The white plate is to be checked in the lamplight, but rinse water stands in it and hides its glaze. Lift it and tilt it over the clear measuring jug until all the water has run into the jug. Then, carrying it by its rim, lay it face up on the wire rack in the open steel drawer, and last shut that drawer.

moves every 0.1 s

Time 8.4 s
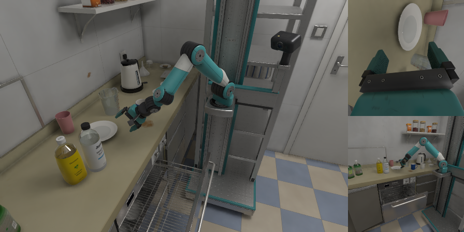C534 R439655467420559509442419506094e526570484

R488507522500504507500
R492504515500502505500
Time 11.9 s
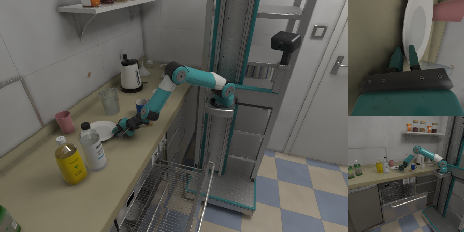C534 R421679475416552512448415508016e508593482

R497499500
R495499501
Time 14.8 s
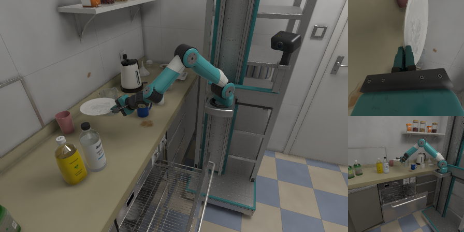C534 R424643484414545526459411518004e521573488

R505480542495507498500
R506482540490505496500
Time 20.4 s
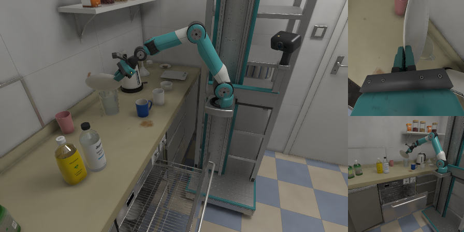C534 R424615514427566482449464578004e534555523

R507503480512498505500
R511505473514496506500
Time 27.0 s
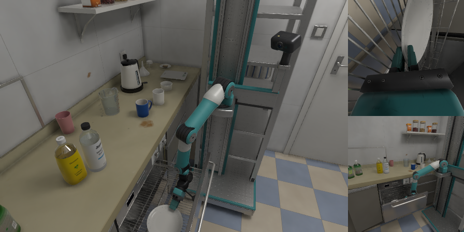C534 R502776419459553426474415454015e522674466

hold
hold
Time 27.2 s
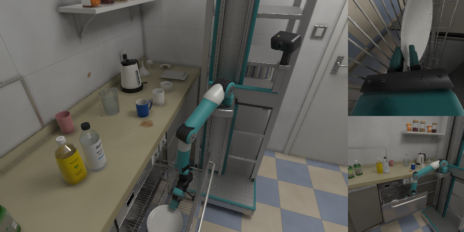C534 R502776419459553426474415454017e522674466

R501500501
R501500502
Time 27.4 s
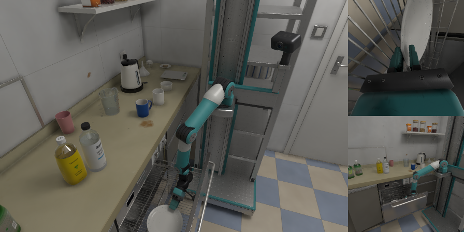C534 R502776419459553426474415454017e522674466

R502499505
R504497508
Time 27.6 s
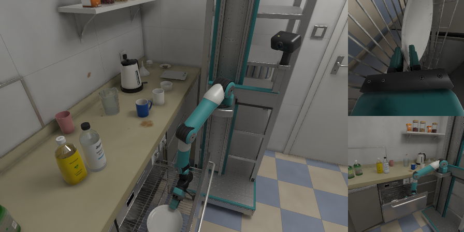C534 R503776420459553426474415454017e521674467

R506492510501500500500
R506487510
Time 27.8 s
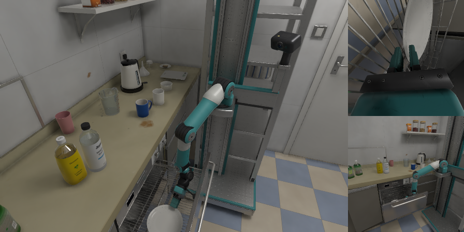C534 R504775422459553426474415454017e520672467

R502478507502500500500
R498470501504499500500
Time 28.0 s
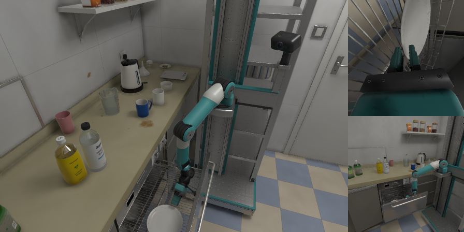C534 R505771424459554427474416452017e518668467

R492460492506499500500
R488454485508499500500
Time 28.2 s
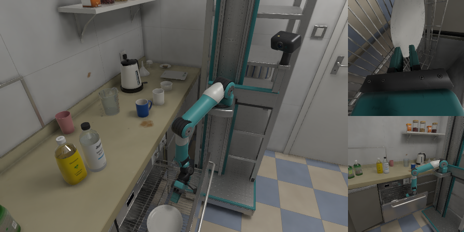C534 R504763423459557429474418449017e516659463

R484450481509499500500
R484450481509499500500
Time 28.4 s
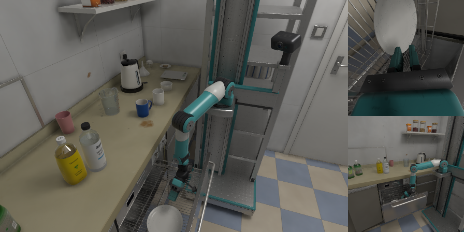C534 R500753419460561432475421444017e517645458

R486451480508499501500
R490452479508499501500
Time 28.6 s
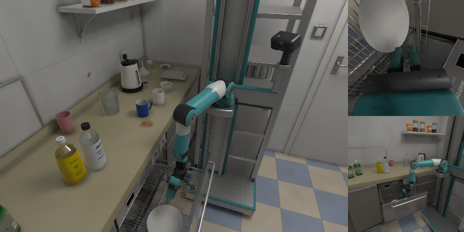C534 R497743415460565435476424439017e519633455

R500457478507499500497
R512462476505499500500
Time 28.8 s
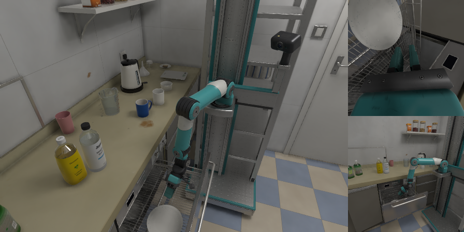C534 R497734411461568439476428435014e523622452

R525469474
R535474472501500500500
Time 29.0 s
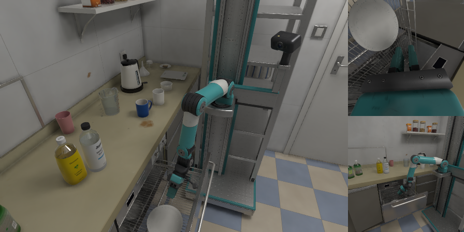C534 R502727405461570440477429433014e529616448

R541477471501500500495
R543478471
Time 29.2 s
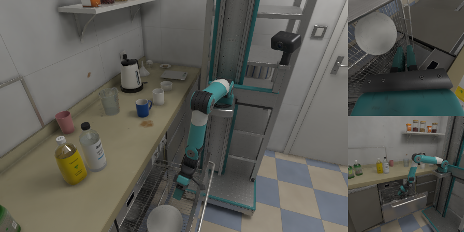C534 R510722399461570440477430433008e539611444

R543478471
R543478471
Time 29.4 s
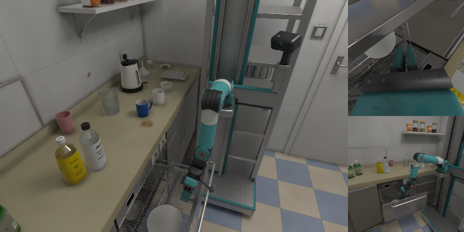C534 R519718393461570440477430433008e549607441

R543478471
R544478471
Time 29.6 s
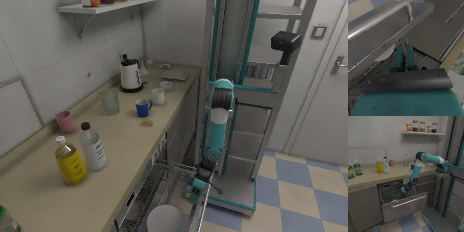C534 R528713387461570440477430433008e558604439

R541482475500501501492
R539489480500502502500
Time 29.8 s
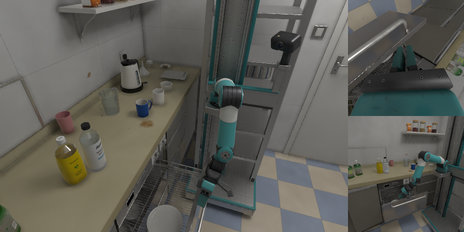C534 R537709382460570440477430433002e567602439

R531504492501504505500
R526519504502506507500
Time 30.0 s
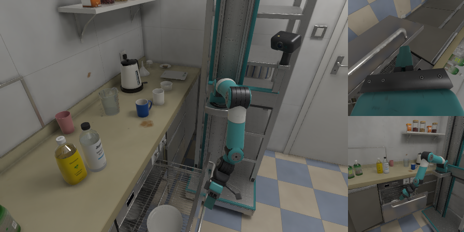C534 R543709379457569442477429433000e574604437

R518533516503508510500
R514541524503509512500
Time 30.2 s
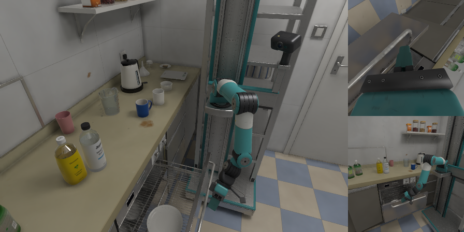C534 R547715382450567446478429433000e582611435

R512544527504510512500
R510539525503509510500
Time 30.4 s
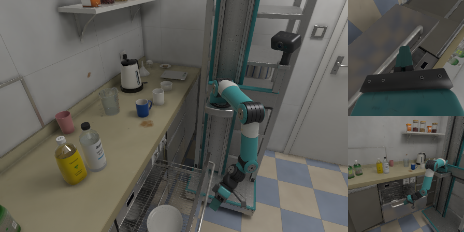C534 R550724388440564452479429432000e590622434

R508531520502507508500
R506522515502505506500
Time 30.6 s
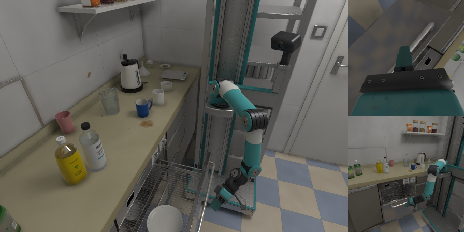C534 R552731392434561456480429432000e595631435

R503512508501503504500
R501504503
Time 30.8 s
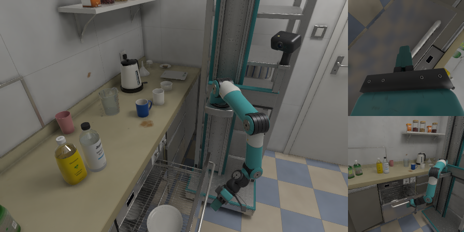C534 R552734394431559458480429432000e597635435

hold
hold
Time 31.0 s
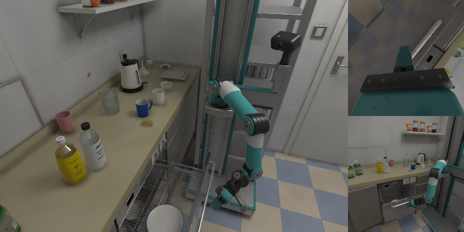C534 R552734394431559458480429432000e597636435

hold
R498500500
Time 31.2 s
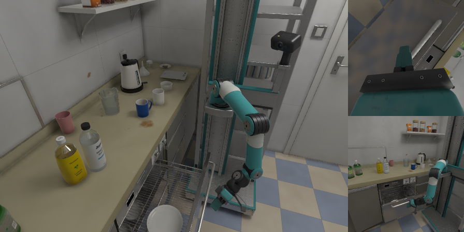C534 R552734394431559458480429432000e597635435

R495500501
R491500503
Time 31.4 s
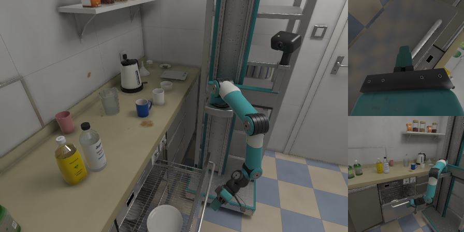C534 R551734394431559458480429432000e597635435

R486500505
R477500508501501500500
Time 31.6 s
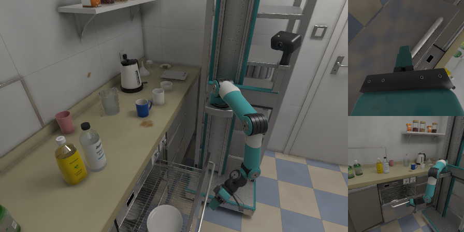C534 R549734395431559458480429432000e595635435

R468500511501502500500
R455500515500503501500
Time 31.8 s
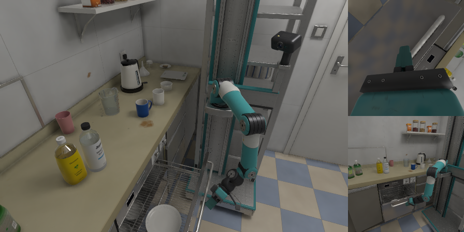C534 R545734397431560459480429432000e591634434

R449500518500503501500
R445500519500504501500
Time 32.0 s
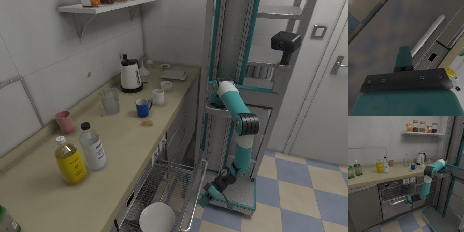C534 R535734400431559459479429433000e584634433

R445500520501504501500
R445500520501504501500
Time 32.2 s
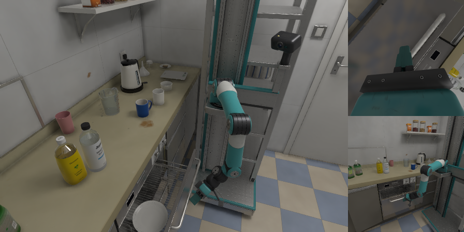C534 R525734403430559461478429433000e575633433

R447500520501504501500
R447500520501505501500
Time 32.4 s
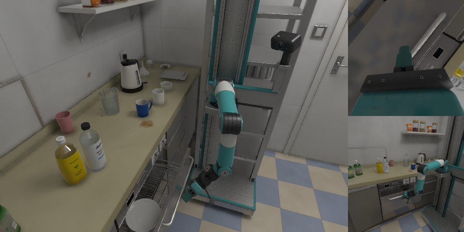C534 R515734407429559462477429433000e566633433

R445500521501505500500
R445500521500504500500
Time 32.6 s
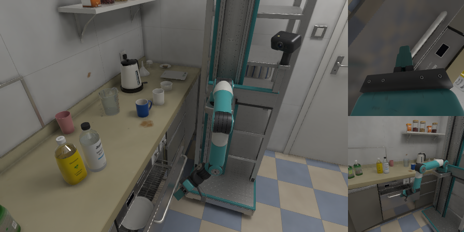C534 R505734410428560464475429434000e556632435

R447500521500504501500
R452500519501504501500
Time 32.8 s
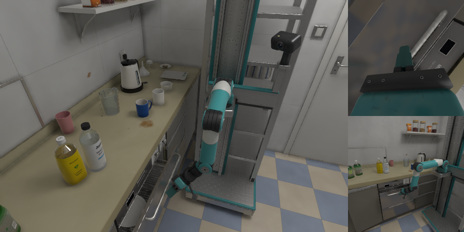C534 R495734414428559464474429435000e547632438

R459500517501504501500
R469500513
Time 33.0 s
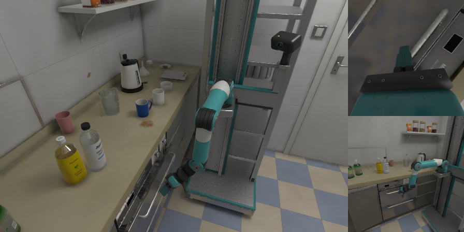C534 R487734416427559466473429435000e540632441

R480500510501503500500
R489501506501502500500
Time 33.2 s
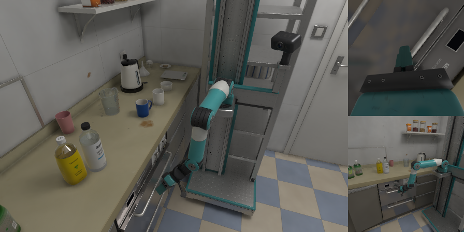C534 R483734418427559467472429435000e537632442

R494501505
hold
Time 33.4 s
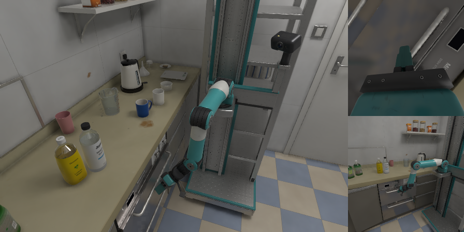C534 R482734418427559467472429435000e536632443

hold
R495501504
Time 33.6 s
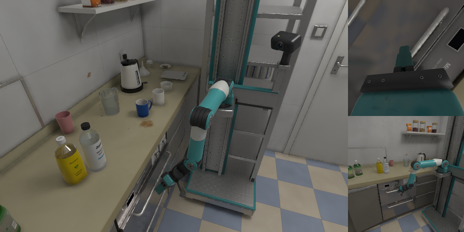C534 R482734418427559467472429435000e536632443

R493501505
R491501505
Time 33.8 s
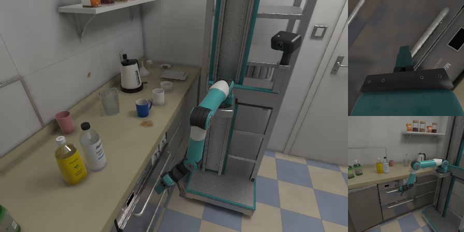C534 R482734418427559467472429435000e536632443

R491501505
R491501505
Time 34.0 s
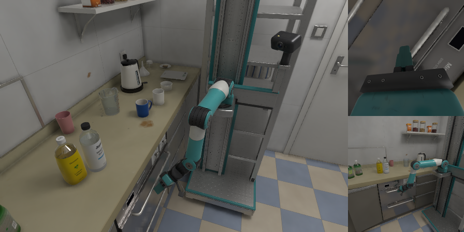C534 R480734419426559467472429435000e535632443

R491501505
R490501505
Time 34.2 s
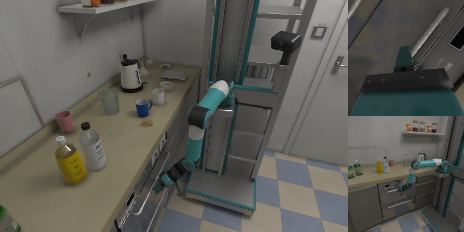C534 R479734419426559467472429435000e534632444

R490501505
R491501505
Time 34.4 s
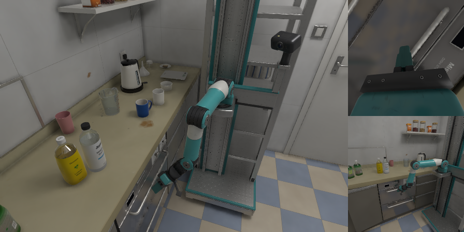C534 R477734420426559467472429435000e532632445

R493501504
R491501505
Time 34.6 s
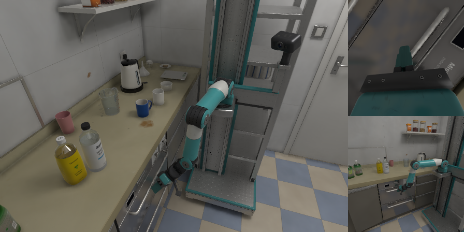C534 R477734420427559467472429435000e532631445

R489501506
R487501506
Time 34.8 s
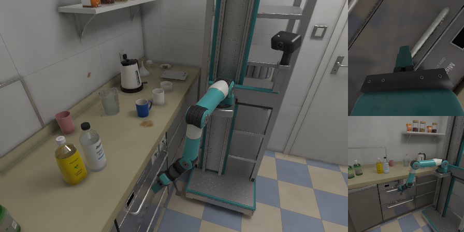C534 R477734420427560467472429435000e532631445

R500500501500501500500
R500500501
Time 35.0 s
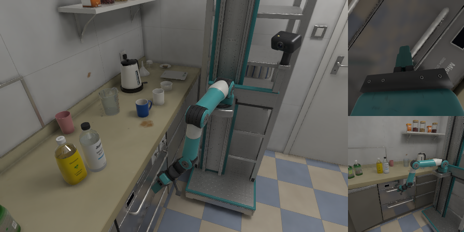C534 R477734420427560467472429435000e532631445

R499501501
R498501500
